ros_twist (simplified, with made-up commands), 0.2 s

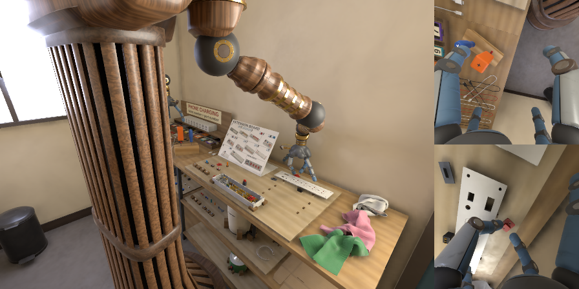R 789 -326 47, -3 -4 -100, 82 -57 0, 26, tips 0 -23 179, 146 0 157, 0 23 179, -146 0 157. L 498 553 291, 0 0 -100, -67 -75 0, 195, tips 0 110 179, 110 0 179, 0 -110 179, -110 0 179. Camera -393 -626 677, 72 58 -37, 63 -78 0

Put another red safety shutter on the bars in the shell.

right_twist: {linear: {x: 0.002, y: -0.001, z: -0.056}, angular: {x: 0.00, y: 0.01, z: 0.01}}
right_gripper: {position: 0.026}
right_thumb: {thumb_x: 0.000, thumb_y: 0.000, thumb_z: 0.000}
right_index: {index_x: 0.000, index_y: 0.000, index_z: 0.000}
right_middle: {middle_x: 0.000, middle_y: 0.000, middle_z: 0.000}
right_ring: {ring_x: 0.000, ring_y: 0.000, ring_z: 0.000}
left_twist: {linear: {x: 0.000, y: 0.000, z: 0.000}, angular: {x: 0.00, y: 0.00, z: 0.00}}
left_gripper: {position: 0.195}
left_thumb: {thumb_x: 0.000, thumb_y: 0.000, thumb_z: 0.000}
left_index: {index_x: 0.000, index_y: 0.000, index_z: 0.000}
left_middle: {middle_x: 0.000, middle_y: 0.000, middle_z: 0.000}
left_ring: {ring_x: 0.000, ring_y: 0.000, ring_z: 0.000}
